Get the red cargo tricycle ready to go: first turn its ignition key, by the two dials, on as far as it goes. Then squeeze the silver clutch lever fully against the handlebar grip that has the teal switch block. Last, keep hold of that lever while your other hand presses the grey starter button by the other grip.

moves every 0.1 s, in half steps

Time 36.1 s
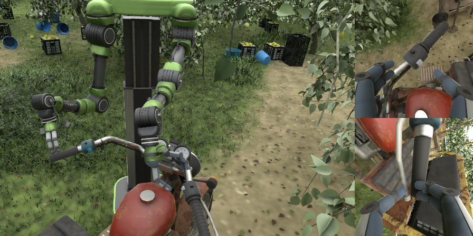C529 R378675475540552424511415448017t500476643i512510640m488511640e395665578 L508655422568572485442541430080t500550645i512452647m488452647e497606527

hold
hold
hold
L510502502
L518504504
L530506509500498500500
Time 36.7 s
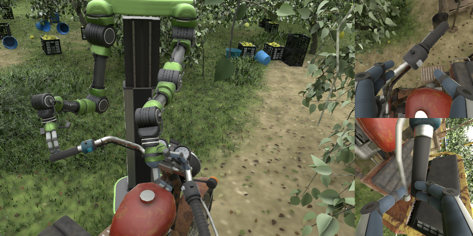C529 R378675475540552424511415448017t500476643i512510640m488511640e395665578 L508655422568572485442541430080t500550645i512452647m488452647e497606527

L540508511
L542512515
L540510513
L534510511
L530510509
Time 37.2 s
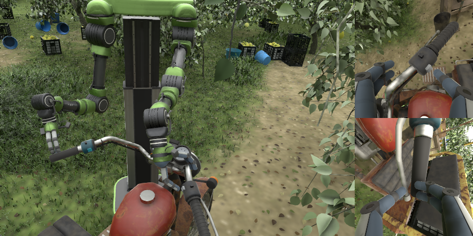C529 R378675475540552424511415448017t500476643i512510640m488511640e395665578 L516657425568572485442541429080t500550645i512452647m488452647e501614530

L526508507
L522508506
L518506504t500499500
L516506504
Lt500498501
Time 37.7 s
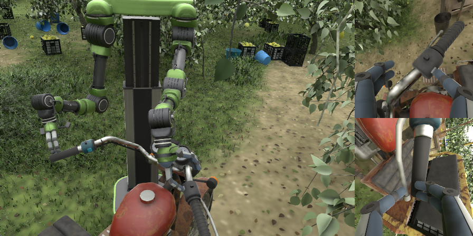C529 R378675474540552424511415448017t500476643i512510640m488511640e395665578 L519658426568572485442540429082t500551645i512452647m488452647e503617532

Lt500497501
hold
hold
L504502500t500496501
L496498498t500495501
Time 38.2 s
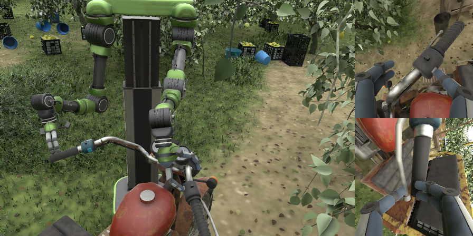C529 R378675474540552424511415448017t500476643i512510640m488511640e395665578 L519658426568572485442540429082t500551646i512452647m488452647e503618532

L480488498
L464476497
L444458497t500496500
L428444497t500500499
L424438500t500502499
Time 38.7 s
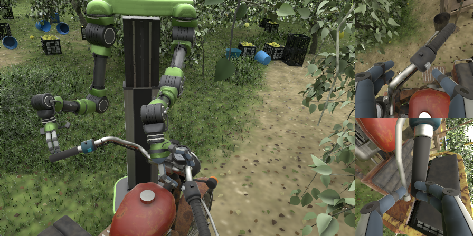C529 R378675474540552424511415448017t500476643i512510640m488511640e395665578 L511652425568572485442541429077t500546646i512452647m488452647e499613530

L428440501
L442452501t500502500
R508498486 L460464501
L478480500
hold
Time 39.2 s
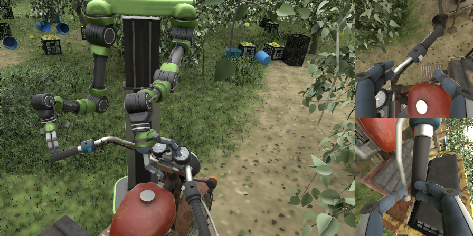C529 R378676474540552424511415448017t500476643i512510640m488511640e395665578 L500643425568571485442541429080t500549646i512452647m488452647e493607529

hold
hold
hold
Rt500514496i500506503m500502503
R508498488t500492504i500526508m500520508
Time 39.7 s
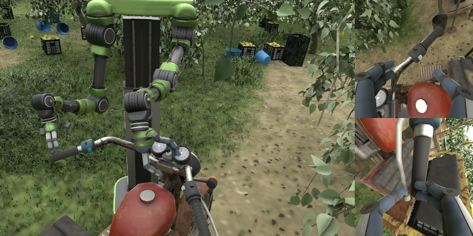C529 R378676474540552424511415448017t500476643i512510641m488511640e395665578 L499642425568571486442541429080t500549646i512452647m488452647e492607529

Rt500466505i500539509m500541511
Rt500460502i500546506m500551505
Rt500465498i500536499m500538499 L504502500
Rt500474495i500523497m500521496
Rt500486496
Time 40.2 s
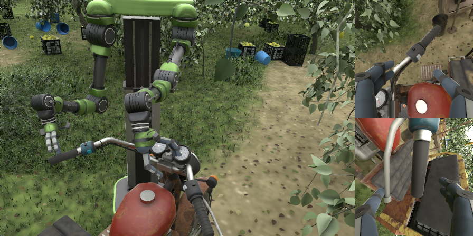C529 R379676472540552425511416448119t500427645i512563648m488565648e395665576 L500643425568572486442541429080t500549646i512452647m488452647e493607529

Rt500496499
Rt500506501
R498496514t500509503
R500500512
hold
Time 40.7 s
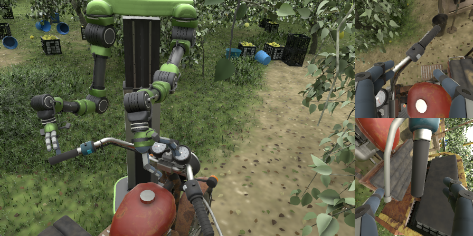C529 R379675473540551424511415449122t500429645i512567647m488568647e395665578 L499643425568572486442541429080t500549646i512452647m488452647e492608529

R504504504 L504500500
hold
R504502506
R502500510
R502502510
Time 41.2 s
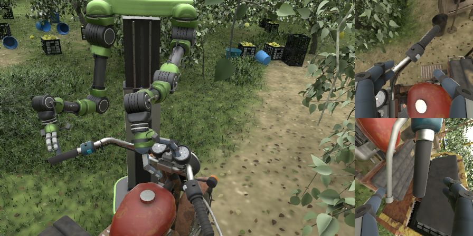C529 R379676473540551424511415449120t500431646i512567647m488568647e396665579 L499643425568572486442541429080t500549646i512452647m488452647e492608529

R502502510
R502502508
R502502508
R502502508
R502502510
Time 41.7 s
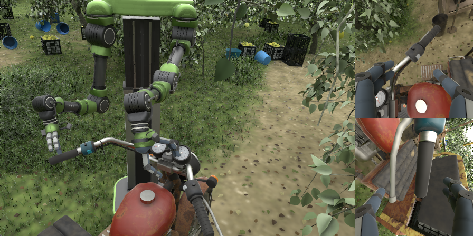C529 R379677475540551424511415449120t500431646i512567647m488568647e396665580 L499643425568572486442541429080t500549646i512452647m488452647e492608529

R502502510
R502502510
hold
R502502508
R502502508
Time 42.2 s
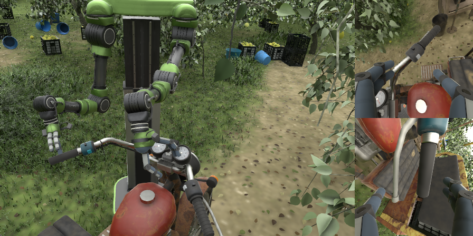C529 R379678476540551424511415449120t500431646i512567647m488568647e397666581 L499643425568572486442541429080t500549646i512452647m488452647e492608529

R502502508
R500500512
R498498516498500500500
R495492526496500498500
R487484540492502498500
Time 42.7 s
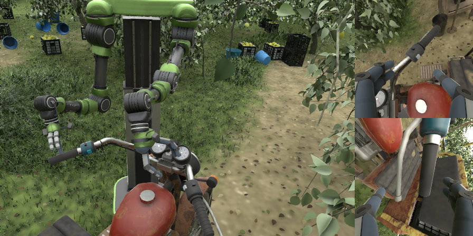C529 R379678478540550424511414449120t500431646i512567647m488568647e398666583 L499643425568572486442541429080t500549646i512452647m488452647e492608529

R479476556488504496500
R471470571484504496500
R471470573482504496500
R475474563486504496500
R485482544490502496500
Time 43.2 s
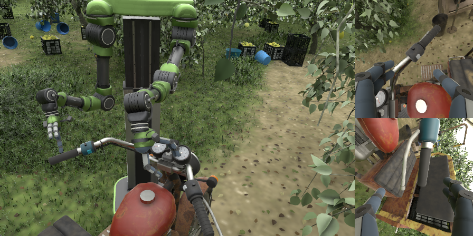C529 R374674489540543419508410457120t500431646i512567647m488568647e402667592 L499643425568572486442541429080t500549646i512452647m488452647e492608529

hold
hold
hold
hold
hold
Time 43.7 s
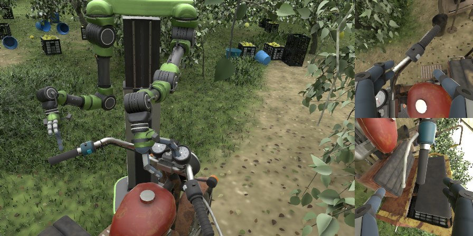C529 R372672493540539417506409459120t500431646i512567647m488568647e403667593 L499643425568572486442541429080t500549646i512452647m488452647e492607529

hold
hold
hold
R502498500
hold
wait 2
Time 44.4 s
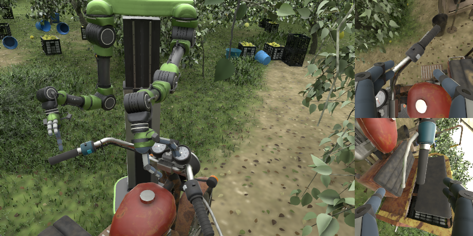C529 R372672493540539417506409459120t500431646i512567647m488568647e403667593 L499643425568572486442541429080t500549646i512452647m488452647e492608529

hold
hold
hold
hold
hold
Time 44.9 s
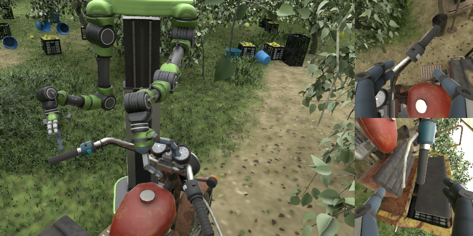C529 R372672493540539417506409459120t500431646i512567647m488568647e403667593 L499643425568572486442541429080t500549646i512452647m488452647e492608529

done
